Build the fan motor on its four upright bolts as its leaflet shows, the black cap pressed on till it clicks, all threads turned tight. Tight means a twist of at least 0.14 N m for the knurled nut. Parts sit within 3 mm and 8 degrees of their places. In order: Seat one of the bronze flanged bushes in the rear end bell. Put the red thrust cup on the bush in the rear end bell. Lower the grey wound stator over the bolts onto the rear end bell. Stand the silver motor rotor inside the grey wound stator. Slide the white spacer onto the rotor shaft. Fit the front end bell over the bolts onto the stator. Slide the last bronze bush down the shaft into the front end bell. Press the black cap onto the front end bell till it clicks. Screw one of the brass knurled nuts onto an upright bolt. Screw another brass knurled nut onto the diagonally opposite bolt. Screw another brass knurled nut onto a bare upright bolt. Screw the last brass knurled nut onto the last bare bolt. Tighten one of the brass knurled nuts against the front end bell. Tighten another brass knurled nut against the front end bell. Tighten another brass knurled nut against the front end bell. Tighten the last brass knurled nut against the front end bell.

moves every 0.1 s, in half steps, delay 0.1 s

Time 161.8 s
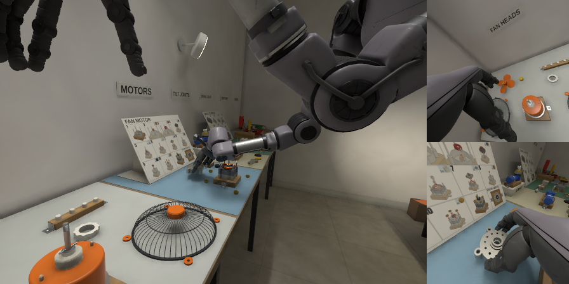C512 R482577476453588504507500600064t515509625i524588626m505589625r488542556l472539551e580521431 L463492308500600500600500505096t515512623i526395624m505394625r484394622l460398603e545496325

R561418485500514500500
R559418485500516500500
R560416484500516500500
R564424482500516500500
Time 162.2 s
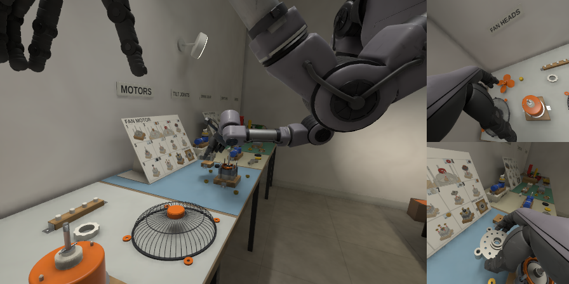C512 R494561474454588508517500599064t515509625i524588626m505589625r488542556l472539551e593522434 L463492308500600500600500505096t515512623i526395624m505394625r484394622l460398603e545496325

R570432482500516500500
R577456480501518499500
R578480481500520497500
R563502484499516499500
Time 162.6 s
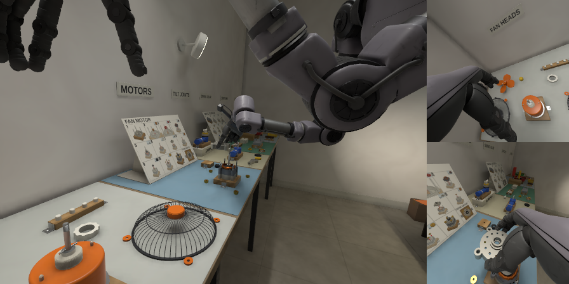C512 R511547469455588515530500595064t515509625i524588626m505589625r488542556l472539551e603522434 L463492308500600500600500505096t515512623i526395624m505394625r484394622l460398603e545496325

R541514491500510500500
R520512496
R504504498500502500500
hold
